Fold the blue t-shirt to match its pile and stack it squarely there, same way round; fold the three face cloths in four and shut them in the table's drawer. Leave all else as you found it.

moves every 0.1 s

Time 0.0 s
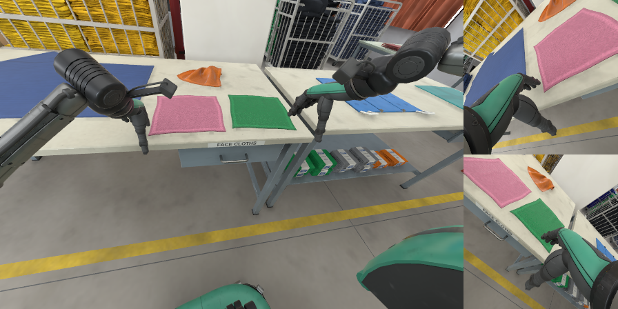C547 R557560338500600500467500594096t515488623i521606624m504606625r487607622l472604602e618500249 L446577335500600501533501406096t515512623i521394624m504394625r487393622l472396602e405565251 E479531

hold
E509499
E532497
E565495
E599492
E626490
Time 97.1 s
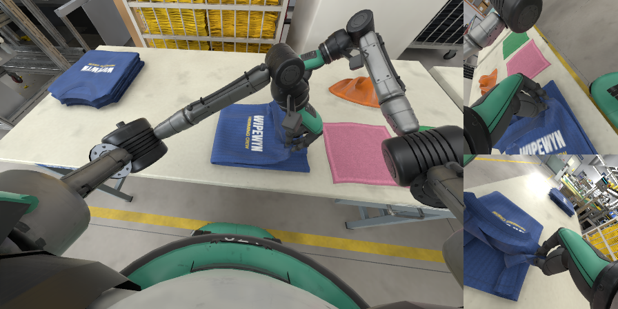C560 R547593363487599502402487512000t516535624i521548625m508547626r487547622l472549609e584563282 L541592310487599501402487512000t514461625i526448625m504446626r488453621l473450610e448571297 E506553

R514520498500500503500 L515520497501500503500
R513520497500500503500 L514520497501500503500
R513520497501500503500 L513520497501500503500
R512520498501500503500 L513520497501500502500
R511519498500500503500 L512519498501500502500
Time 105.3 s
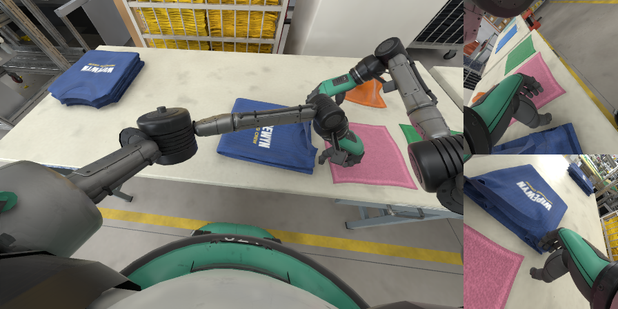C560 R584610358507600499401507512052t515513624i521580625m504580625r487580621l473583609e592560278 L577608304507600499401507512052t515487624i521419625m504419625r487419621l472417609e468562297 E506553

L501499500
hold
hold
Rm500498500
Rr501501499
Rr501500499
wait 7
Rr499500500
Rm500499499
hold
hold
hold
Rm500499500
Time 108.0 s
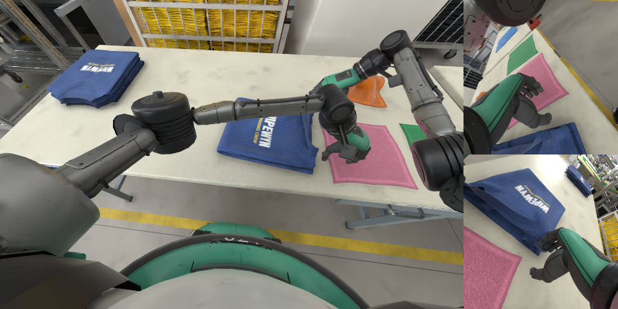C560 R583605358506600499401506512052t515513624i521580625m504580625r488581621l473583609e593559278 L577602305504600500401504510052t515487624i521419625m504420625r487419621l472417609e468555301 E506553

R492486499r500500501 L482481505500488502500e482483511
R492490498500501501500 L479486505500484502500
R493492498 L479489505500483501500
R494495498 L479492505500484501500
R494496498500501500500 L479494504500484501500
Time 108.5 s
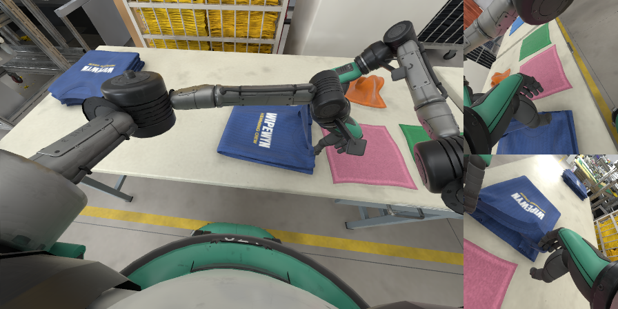C560 R579600358504600499401504513052t515513624i521580625m504580625r488581622l473583609e594559277 L567595308501600501401502485052t515487624i521419625m504420625r487419621l472417609e457549305 E506553

R494496498m499500500 L479495504499484501500
R495497498r500500499 L479496504499483501500
R495497498500501500500 L479496505500483501500
R494498498m500501501 L479497505500484500500
R494498498 L478498505500484500500e483498502
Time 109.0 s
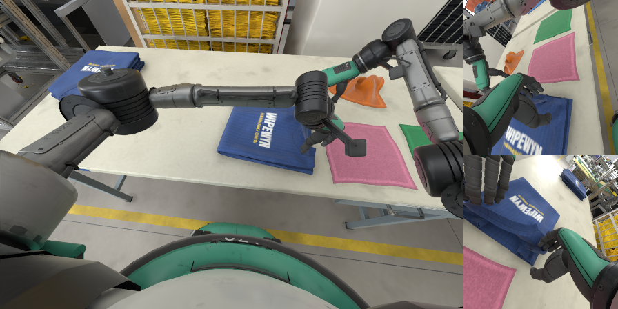C560 R576599357504600499401504515052t515513624i521580625m503580625r488581621l473583609e594561276 L556593311501600500410501457052t515487624i521419625m504420625r487419621l472417609e448549307 E506553

R493499498500501501500 L476499505500484501500
R493499498e504501497 L475499506500484501500
R493498498501501501500e504501496 L475499507500484500500
R493498499501502500500 L475500507500483500500
R492499498500502501500 L475500507500483501500
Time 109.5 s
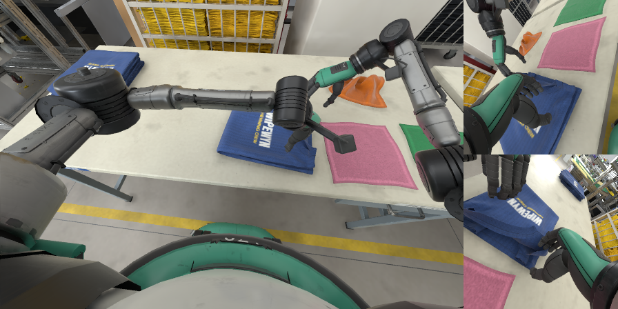C560 R573598356503600500401503517052t515513624i521580625m504581626r488581621l473583609e595562274 L543593314501600500426501432052t515487624i521419625m504420625r487419621l472417609e439549307 E506553

R492500498 L474500507500484501500
R493500498500502501500 L473501507500484501500
R493499498 L472501507500484500500
R493499498500502500500 L472501507500484500500e484499498
R492499498500502501500 L472501508500484501500
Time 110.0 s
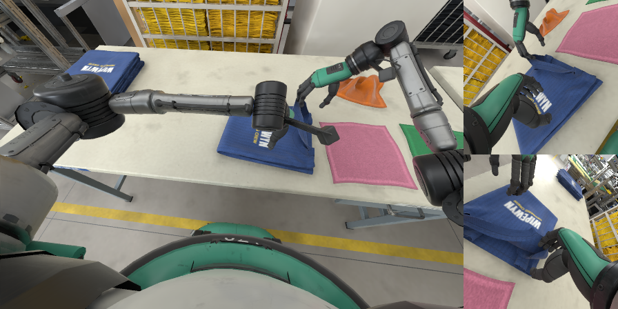C560 R569598355502600500402502520052t515513624i521580625m504581626r488581621l473583609e595564273 L529593318501600500449501414052t515487624i521419625m504420625r487419621l472417609e431550305 E506553

R492500497500502501500 L472502509500484501500
R493499497500502501500 L471502509500483501500
R493499498500503500500 L471502508500483501500
R493500498500503501500 L472503508500485500500
R493500498 L475503507500487500500e486495497
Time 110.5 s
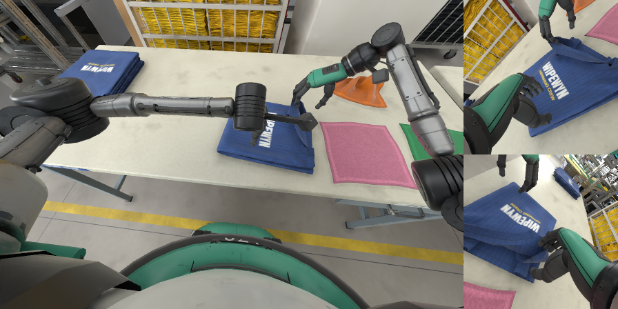C560 R565598354501600500403501524052t515513624i521580625m504581626r488581621l473583609e596566271 L515594322500600500476501403052t515487624i521419625m504420625r487419621l472417609e423551303 E506553

R495500498500501501500 L480502506500489501500e489491499
R496499499501501500500 L486501505500492501500
L492501502
R499500500500501500500 L497501500500498500500
R500500500 L499500500
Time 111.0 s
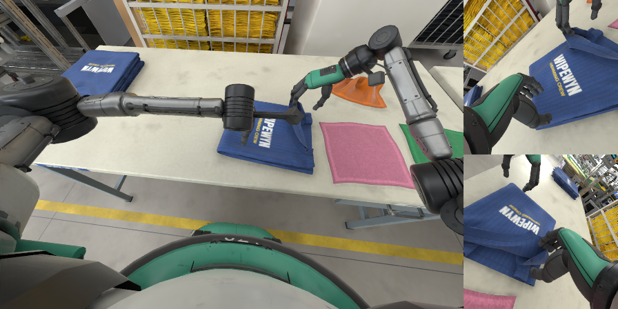C560 R563598354500600500403500526052t515513624i521580625m504581626r488581621l473583609e596567271 L508595324500600500488500401052t515487624i521419625m504420625r487419621l472417609e419549303 E506553

L500500500500500500500
L500499500
hold
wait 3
R501500500t500504500i500496500m500495499r500496500l500496500 L502500502t500504500i500496500m500496500r500496500l500496500
R502500501500501501500t500510500i500491500m500490499r500491500l500491500 L504500505500501500500t500510500i500491500m500490500r500490500l500493500
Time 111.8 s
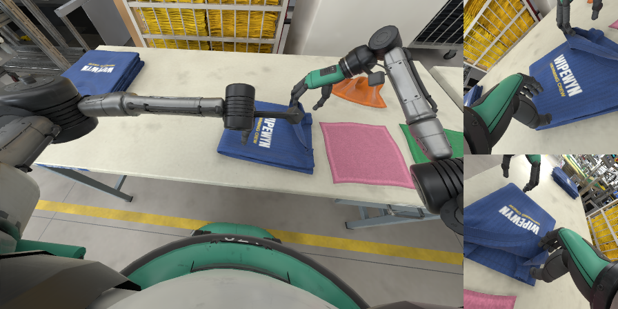C560 R564598354500600500403500526048t515515624i521578625m504578625r488579621l473580609e596567271 L509595325500600500488500401056t515489624i521417625m504418625r487417621l472415609e419549303 E506553

R503500501501501502500t500512500i500488500m500487500r500488500l500488500 L507500509500502500500t500515500i500486500m500485500r500486500l500489498
R505501502501502503500t500511500i500489500m500490500r500489500l500490500 L509500512500502500500t500516500i500483500m500483500r500484500l500488496
R506502502501502504500t500506499i500497500m500499500r500494500l500495500 L511500514500502500500t500515499i500487500m500483500r500483500l500487494
R507502503501503505500t500499500i500499500m500498500r500499500 L513500515500503500500t500511499i500492500m500489500l500490495
R507503503501503505500t500499500i500499500m500499500r500499500l500499500 L514500516500503500500i500495499r500494500
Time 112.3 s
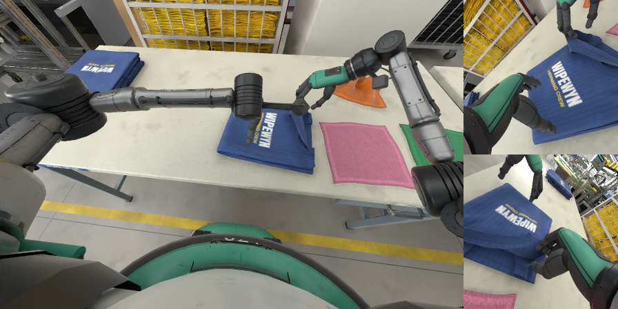C560 R566599355493600502405493530027t515526624i521568625m504568625r488568621l472569609e596568269 L514596332500600500483500401096t515511623i521397625m504394625r487394622l472397603e423549304 E506553

R508504502502504505500t501509498i499493499m500496499r500495500l500495500 L513500517500502500500r500498500
R509505502502504505500t500501500i500498500m500499500r500499500l500499500 L513501517500502500500
R509505502502504506500t500504500i500498500m500498500r500497500l500497500 L514501516500502499500e512497504
R509506502502504507500t500508498i500496499m500496499r500496500l500496500 L514501515501502499500
R510507502503505507500t500499501i500502500m500501500r500501500l500502500 L514502515501502500500
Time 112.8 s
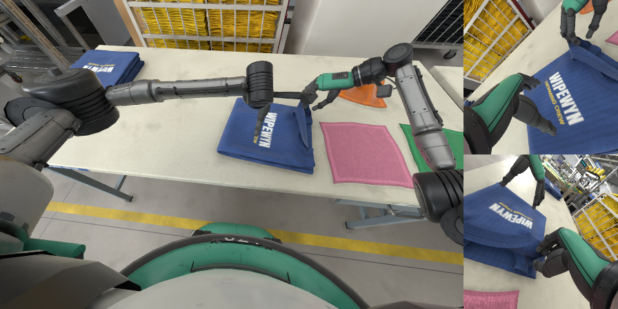C560 R570601356483598506409482536014t516534623i521562625m504563624r488563622l472564609e597570267 L521596340500600500480500402096t515512623i521394624m504394625r487393622l472396602e430548306 E506553

R511507502503505507500m500502500r500503500 L514505515500502500500
R511508501503505508500i500504501 L513508513
R510509501504505508500 L511513511500501500500
R508510500504505507500 L510515509501501500500
R507509500503504506500 L508515507
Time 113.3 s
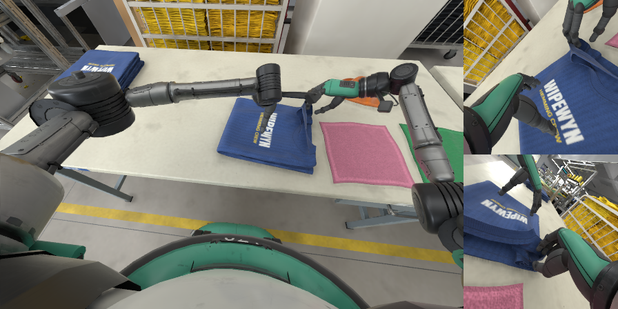C560 R575606357471595514415468543023t515528625i521566625m504566625r487567622l472569609e598574262 L527602346499600500477500403096t515512623i521394624m504394625r487393622l472396602e437550306 E506553

R507507500502504505500 L507513506
R505506500502503504500 L505511505
R503504500502502503500 L503508503
hold
R500500500
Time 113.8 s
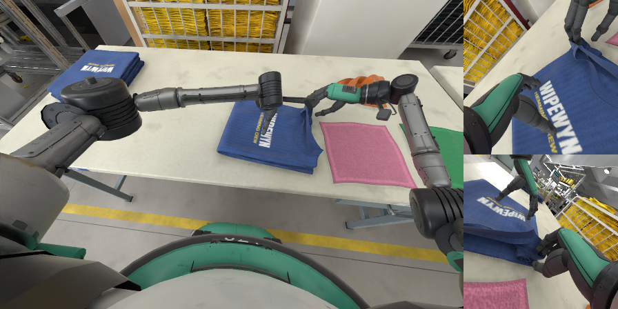C560 R577608357467593518419462545023t515528625i521566625m504566625r487567622l472569609e597576260 L529606348500600500477500403096t515512623i521394624m504394625r487393622l472396602e440552306 E506553

hold
L500500500
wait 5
L500500500
L500501500
L500503500
L500503500
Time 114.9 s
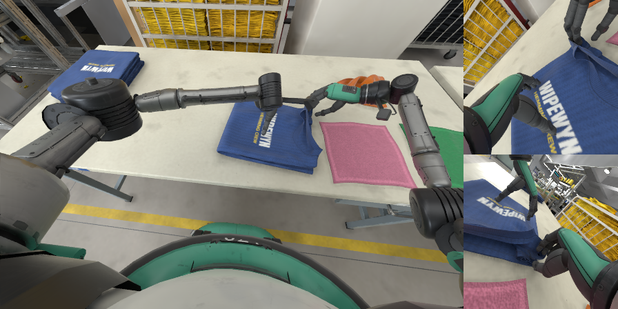C560 R577608357467593518419462545023t515528625i521566625m504566625r487567622l472569609e597576260 L529607348500600500478500403096t515512623i521394624m504394625r487393622l472396602e440553306 E506553

L500503500
L500502499
L500503499
L500503500
L500503500
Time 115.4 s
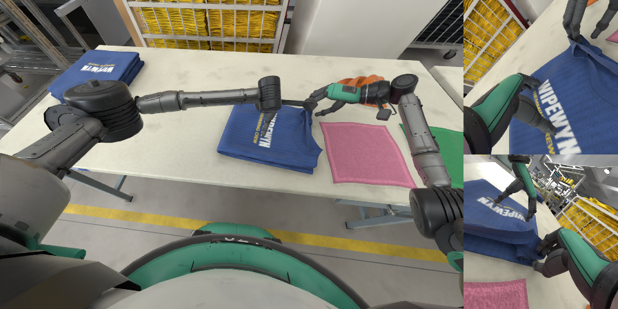C560 R577608357467593518419462545023t515528625i521566625m504566625r487567622l472569609e597576260 L529609348500600500478500403096t515512623i521394624m504394625r487393622l472396602e440554305 E506553

L500502500
L500502500
L500503500
L500503499
L499503500
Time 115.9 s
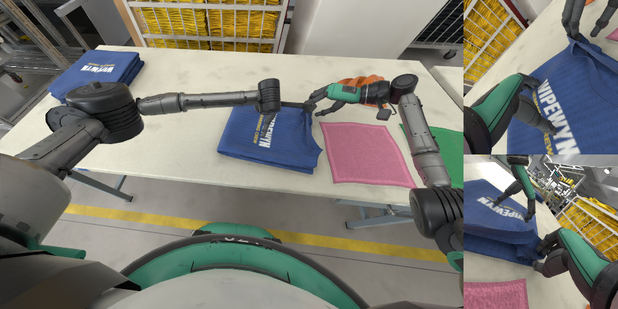C560 R577608357467593518419462545023t515528625i521566625m504566625r487567622l472569609e597576260 L529610348500600500477500403096t515512623i521394624m504394625r487393622l472396602e440554305 E506553

L499502500
L499503500
L500503500
L500503500
hold
